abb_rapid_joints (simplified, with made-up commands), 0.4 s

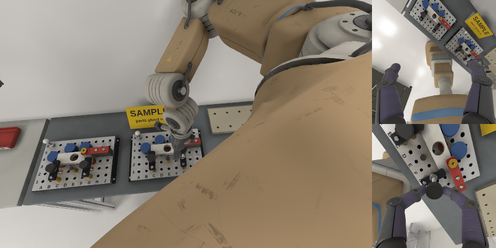R joints 80 26 -119 129 -69 -28 -98, 218 -216 142, 0 -1 -100, 30 -95 1, 26, tips 0 -21 146, 0 21 146. L joints 147 -10 -135 73 -52 68 -97, 402 77 527, 0 0 -100, 0 -100 0, 126, tips 0 75 146, 0 -74 147. Torso joints 669. Base. Head -49 60. Camera 59 -51 721, 33 -37 -87, -75 -66 0
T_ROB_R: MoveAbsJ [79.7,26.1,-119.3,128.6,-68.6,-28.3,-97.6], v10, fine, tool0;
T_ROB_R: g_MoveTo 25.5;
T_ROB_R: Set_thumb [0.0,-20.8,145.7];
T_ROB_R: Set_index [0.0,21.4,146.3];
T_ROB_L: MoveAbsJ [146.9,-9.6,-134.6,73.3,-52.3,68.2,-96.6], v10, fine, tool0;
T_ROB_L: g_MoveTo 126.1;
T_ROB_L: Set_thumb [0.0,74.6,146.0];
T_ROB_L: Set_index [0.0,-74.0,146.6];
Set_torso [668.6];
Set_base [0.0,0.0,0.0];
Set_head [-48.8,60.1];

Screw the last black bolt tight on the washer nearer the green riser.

T_ROB_R: MoveAbsJ [78.3,26.1,-119.7,126.9,-67.6,-29.3,-99.3], v30, fine, tool0;
T_ROB_R: g_MoveTo 10.8;
T_ROB_R: Set_thumb [0.0,-9.2,141.4];
T_ROB_R: Set_index [0.0,3.3,140.3];
